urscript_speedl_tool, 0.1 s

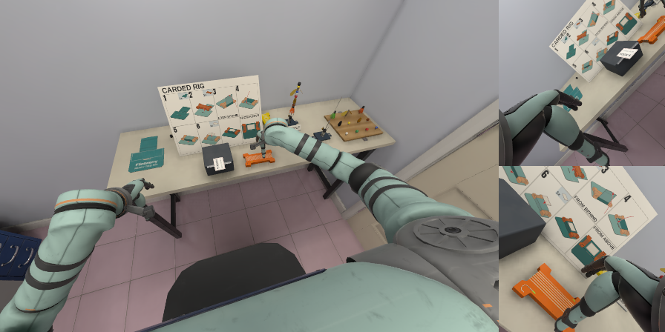R 60 547 489, 0 100 0, -22 0 98, 81, tips 13 -9 104, 18 87 105, 3 88 105. L -284 456 196, 0 100 0, 26 0 -97, 81, tips 13 10 103, 18 -89 104, 3 -89 105. Base. Head -15 51. Camera 628, 1 82 58, 100 -2 0

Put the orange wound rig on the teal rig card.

speedl(in_tool([0.002, 0.007, 0.149, 0.00, 0.00, 0.00]), a=5) # right
rq_move(14) # right
set_thumb([0.001, 0.027, 0.000]) # right
set_index([0.000, -0.021, 0.000]) # right
set_middle([0.000, -0.021, 0.000]) # right
speedl(in_tool([0.000, 0.000, 0.000, 0.00, 0.00, 0.00]), a=5) # left
rq_move(0) # left
set_thumb([0.000, 0.000, 0.000]) # left
set_index([0.000, 0.000, 0.000]) # left
set_middle([0.000, 0.000, 0.000]) # left
set_base([0.000, 0.000, 0.00])
set_head([0.00, 0.00])
